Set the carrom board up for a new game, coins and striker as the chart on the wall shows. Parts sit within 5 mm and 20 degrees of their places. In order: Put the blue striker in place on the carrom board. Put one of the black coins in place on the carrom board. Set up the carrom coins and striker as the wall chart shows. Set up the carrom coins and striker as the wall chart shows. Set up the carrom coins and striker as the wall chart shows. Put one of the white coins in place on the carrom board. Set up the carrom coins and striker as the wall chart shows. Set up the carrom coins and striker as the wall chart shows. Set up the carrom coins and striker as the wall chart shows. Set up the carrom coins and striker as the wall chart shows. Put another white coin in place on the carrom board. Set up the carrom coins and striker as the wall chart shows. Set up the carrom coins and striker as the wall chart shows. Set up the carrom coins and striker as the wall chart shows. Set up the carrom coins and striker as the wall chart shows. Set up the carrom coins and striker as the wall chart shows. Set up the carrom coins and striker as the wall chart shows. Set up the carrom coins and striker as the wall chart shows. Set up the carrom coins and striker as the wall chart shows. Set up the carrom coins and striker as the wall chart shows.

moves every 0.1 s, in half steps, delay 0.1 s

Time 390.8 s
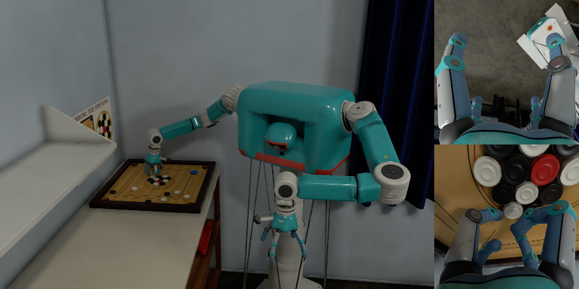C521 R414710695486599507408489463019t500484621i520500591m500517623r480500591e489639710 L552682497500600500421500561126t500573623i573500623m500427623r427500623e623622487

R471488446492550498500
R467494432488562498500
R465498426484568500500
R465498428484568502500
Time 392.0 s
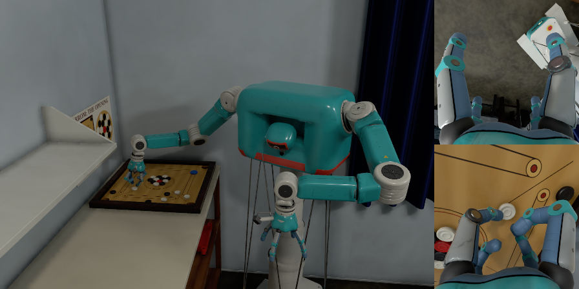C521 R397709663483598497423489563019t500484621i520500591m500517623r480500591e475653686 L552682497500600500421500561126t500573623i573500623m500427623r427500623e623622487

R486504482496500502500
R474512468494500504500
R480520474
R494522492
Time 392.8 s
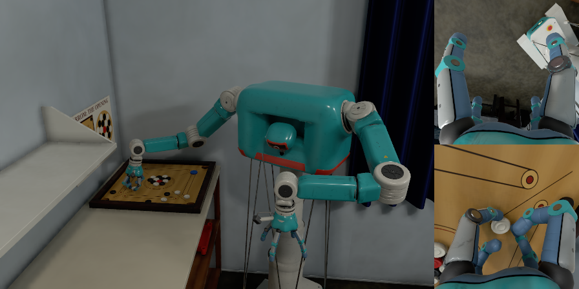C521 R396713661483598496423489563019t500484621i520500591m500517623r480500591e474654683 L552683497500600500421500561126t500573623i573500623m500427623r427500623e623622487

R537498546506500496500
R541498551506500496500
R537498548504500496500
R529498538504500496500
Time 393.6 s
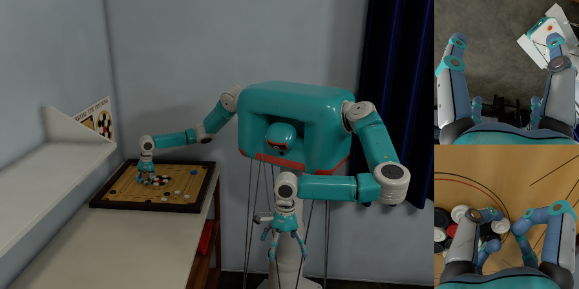C521 R407713675487599501423489562019t500484621i520500591m500517623r480500591e484654693 L552682497500600500421500561126t500573623i573500623m500427623r427500623e623622487

hold
hold
R498484500
R494474496500502500500
R480474486496514504500
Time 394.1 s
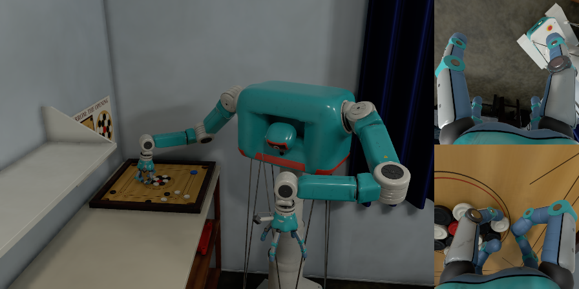C521 R407711675487599501423489563019t500484621i520500591m500517623r480500591e483653693 L552682497500600500421500561126t500573623i573500623m500427623r427500623e623622487

R464480474492530508500
R448488465488544514500
R435496459484554518500
R431498453484558524500
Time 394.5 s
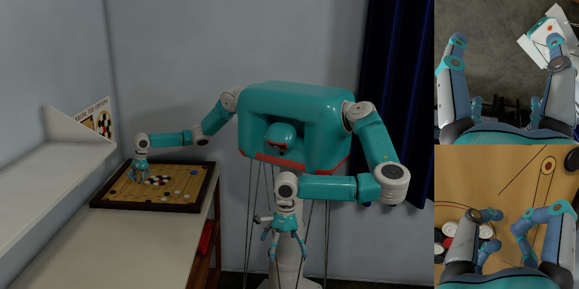C521 R398708669479598498442489581019t500484621i520500591m500517623r480500591e479654688 L552682497500600500421500561126t500573623i573500623m500427623r427500623e623622487

R431500453486558526500
R429498451492558522500
R429498453496556514500
R439498459498548508500
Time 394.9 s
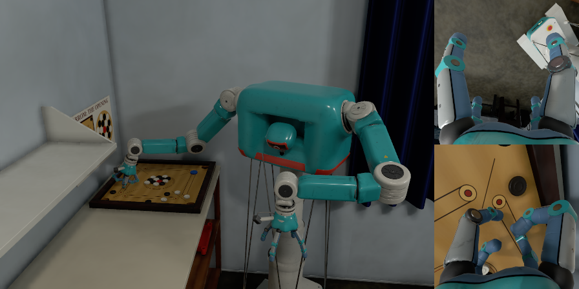C521 R382709659464593503483490598019t500484621i520500591m500517623r480500591e473658674 L552682497500600500421500561126t500573623i573500623m500427623r427500623e623622487

R456498469500538504500
R476496484502522502500
hold
hold
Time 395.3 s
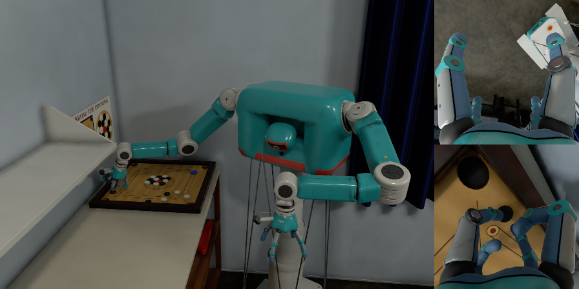C521 R373709653463592512507490599019t500484621i520500591m500517623r480500591e464654661 L552683497500600500421500561126t500573623i573500623m500427623r427500623e623622487

hold
R478504500
R458510499
R466516500
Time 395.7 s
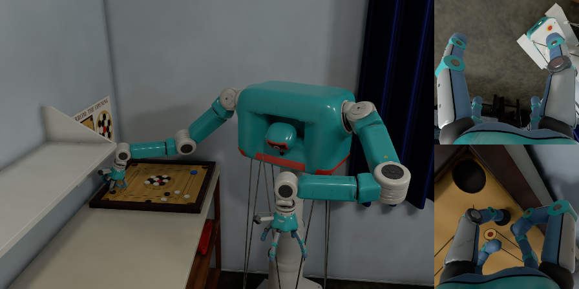C521 R369710653463592512506490599019t500484621i520500591m500517623r480500591e459650657 L552682497500600500421500561126t500573623i573500623m500427623r427500623e623622487

R492522502
R512514502498496500500
R524502500498492500500
R540498501500486500500
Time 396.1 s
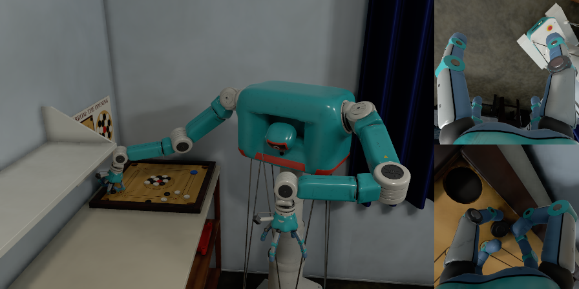C521 R369713653463592511504490599019t500484621i520500591m500517623r480500591e458649656 L552683497500600500421500561126t500573623i573500623m500427623r427500623e623622487

R556498503500476500500
R572498507500466496500e565540567
R580498513502460492500e563526571
R580498519506456484500
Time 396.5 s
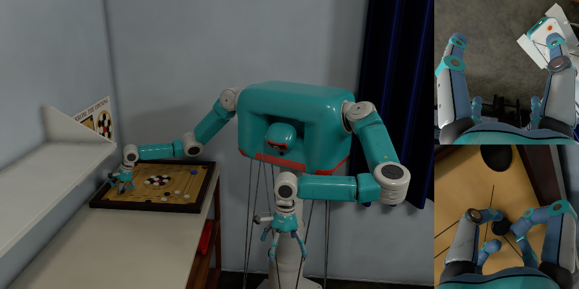C521 R382713654463593504484490598019t500484621i520500591m500517623r480500591e470658666 L552683497500600500421500561126t500573623i573500623m500427623r427500623e623622487

R574498523508456478500
R568498527510456476500
R564498531512456478500
R558496535512458482500t500501500
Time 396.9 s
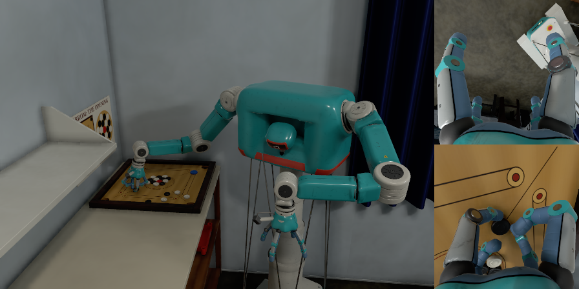C521 R400713660479598500448489585019t500484621i520500591m500517623r480500591e480659682 L552683497500600500421500561126t500573623i573500623m500427623r427500623e623622487

R555496537510460484500
R544498535508462488500
R534498532508468492500t500499500
R524498524506478496500t500499500
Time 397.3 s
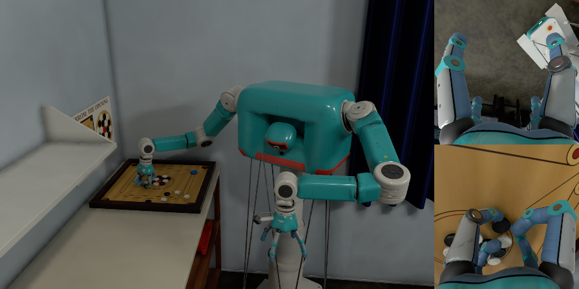C521 R409713666487599502427489568019t500485621i520500591m500517623r480500591e483656689 L552683497500600500421500561126t500573623i573500623m500427623r427500623e623622487

R514498514502486498500
R506498508
hold
hold
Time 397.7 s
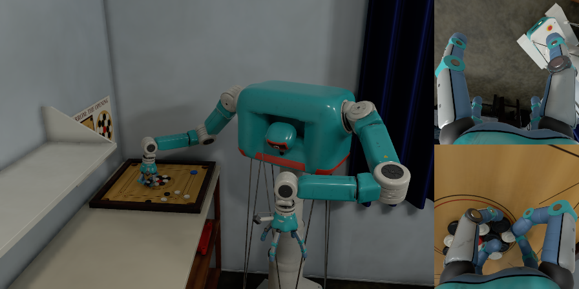C521 R412713669488599503421489561020t500484621i520500591m500517623r480500591e485655693 L552683497500600500421500561126t500573623i573500623m500427623r427500623e623622487

hold
R498486498
R500474492500498500500
R506474470502488498500
R511480444504478498500
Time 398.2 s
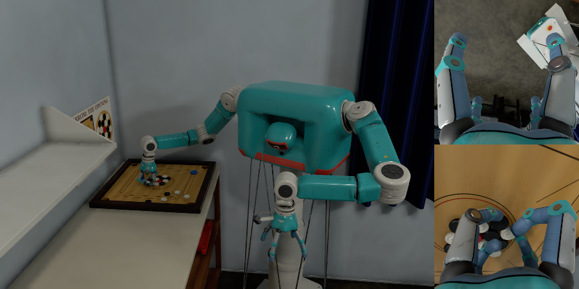C521 R412711668488599503421489561020t500484621i520500591m500517623r480500591e485654693 L552682497500600500421500561126t500573623i573500623m500427623r427500623e623622487

R517488416504468498500
R523494398502460498500
R527498392490456502500
R525498396476458508500
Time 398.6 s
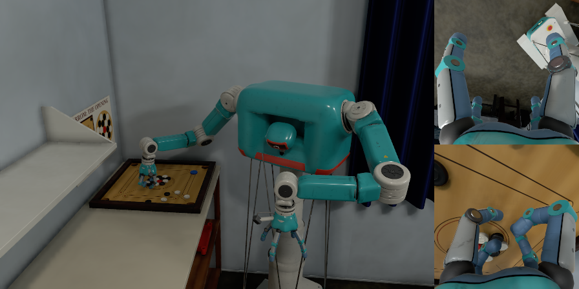C521 R416708648489599501408489537020t500484621i520500591m500517623r480500591e482656688 L552683497500600500421500561126t500573623i573500623m500427623r427500623e623622487

R521498412466464508500
R515498434464472508500
R510498466476486504500
R504498490
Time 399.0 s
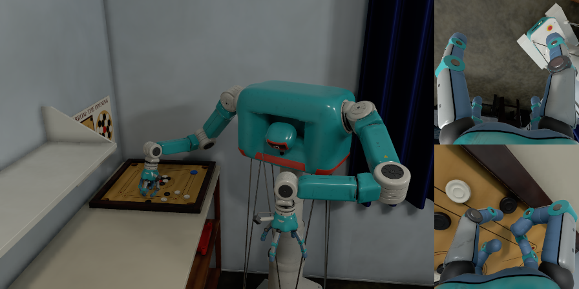C521 R420708631485596476402489517020t500484621i520500591m500517623r480500591e486660686 L552683497500600500421500561126t500573623i573500623m500427623r427500623e623622487

hold
R500498502500500500500
R500498500498500500500
R500502488492500502500
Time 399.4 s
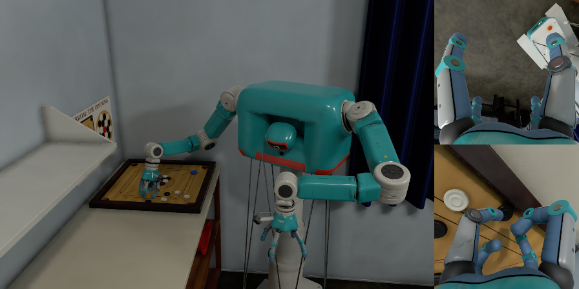C521 R420708630485595473402490516020t500484621i520500591m500517623r480500591e486660686 L552683497500600500421500561126t500573623i573500623m500427623r427500623e623622487

R498504476486500502500
R498510480488500502500
R500514492
R500514498
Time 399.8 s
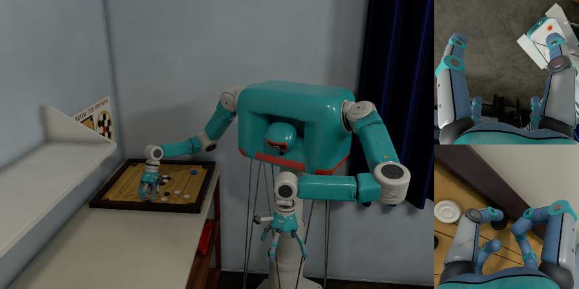C521 R419711626484593467402490517020t500484621i520500591m500517623r480500591e487662684 L552683497500600500421500561126t500573623i573500623m500427623r427500623e623622487

R500510500
R500506500
R502502502
R502500508502502498500
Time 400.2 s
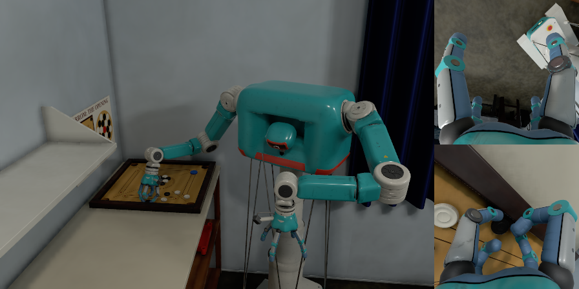C521 R419713626484593467402489517020t500484621i520500591m500517623r480500591e487662684 L552683497500600500421500561126t500573623i573500623m500427623r427500623e623622487

R502498512504502498500
R500496504500500500500
R500496494
R500498494
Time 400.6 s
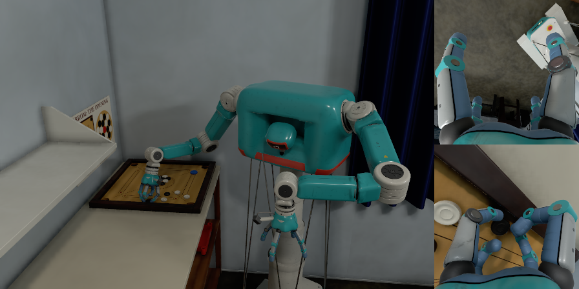C521 R419713627485593467402490518020t500484621i520500591m500517623r480500591e488662684 L552682497500600500421500561126t500573623i573500623m500427623r427500623e623622487

R500502498
R502502512504502500500
R504498526514504498500
R507496544528506496500t500502498
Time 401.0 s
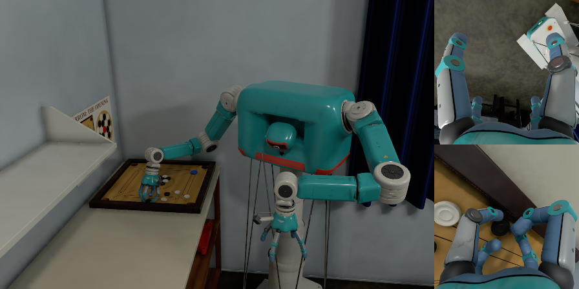C521 R420713629485595472402490519019t500484621i520500591m500517623r480500591e487661685 L552683497500600500421500561126t500573623i573500623m500427623r427500623e623622487

R509496560538506493500
R513498578540504493500t500501500
R517498588536502494500t500499501
R517496590520500496500
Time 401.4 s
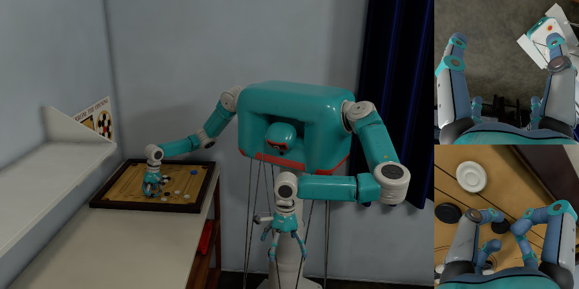C521 R422713643488599496402489519018t500486620i520500591m500517623r480500591e485658688 L552683497500600500421500561126t500573623i573500623m500427623r427500623e623622487

R515496584t500499501
R513498570
R509498554
R507498538
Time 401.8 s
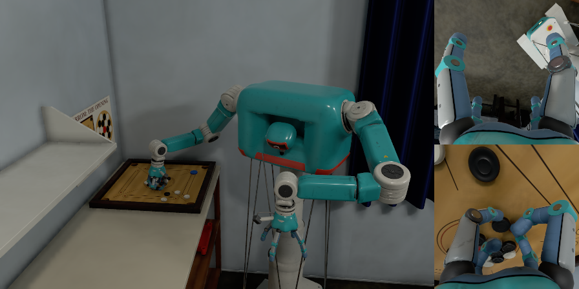C521 R425713661489599501402489518019t500485621i520500591m500517623r480500591e491653699 L552682497500600500421500561126t500573623i573500623m500427623r427500623e623622487

R504498524
R502498512502498500500
hold
R500498500500500500500
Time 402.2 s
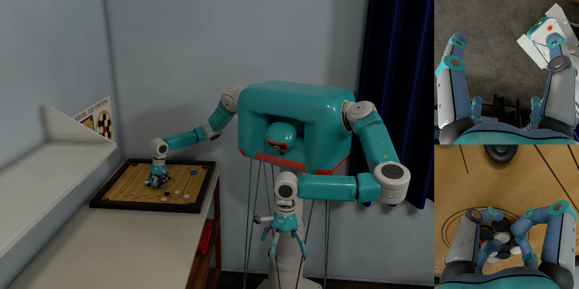C521 R426713664489599502402489517019t500485621i520500591m500517623r480500591e492652700 L552682497500600500421500561126t500573623i573500623m500427623r427500623e623622487

hold
hold
R502486498
R506474494500498500500
R526474486500484500500e506486520
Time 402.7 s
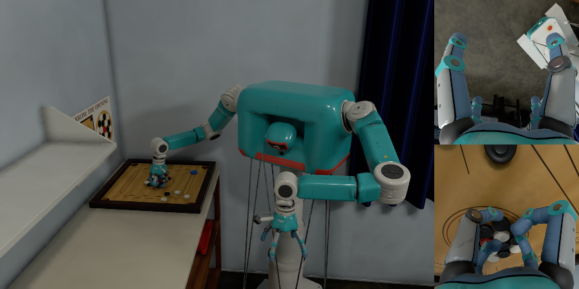C521 R426711663489599502402489517019t500485621i520500591m500517623r480500591e492652700 L552682497500600500421500561126t500573623i573500623m500427623r427500623e623622487

R554482475500468500500
R582488465500454500500
R595494457500446500500
R587498461500448500500
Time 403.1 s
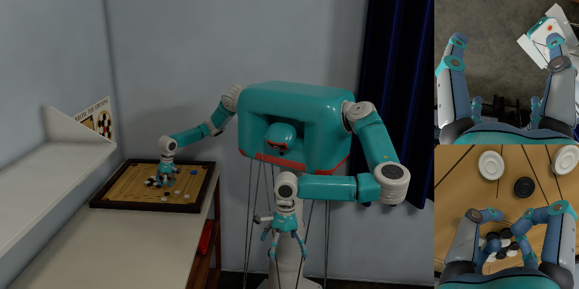C521 R439708657489599499401489491019t500485621i520500591m500517623r480500591e496649705 L552682497500600500421500561126t500573623i573500623m500427623r427500623e623622487

R568498469500460500500
R540498483500478500500
hold
hold
